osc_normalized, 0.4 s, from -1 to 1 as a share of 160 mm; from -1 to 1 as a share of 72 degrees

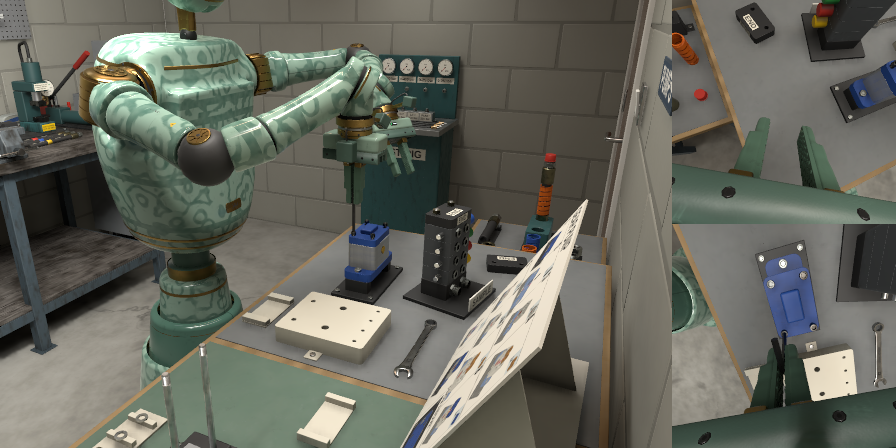R 516 -109 192, 0 1 -100, 100 -2 0, 5. L 516 173 176, 48 -32 -82, -54 -84 0, 30. Base. Camera 908 -1000 506, -41 84 -35, 90 43 0

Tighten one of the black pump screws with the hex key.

[0.009, -0.002, -0.010, 0.000, 0.002, -0.343, 1.00, 0.000, 0.000, 0.000, 0.000, 0.000, 0.000, 0.46, 0.000, 0.000, 0.000]
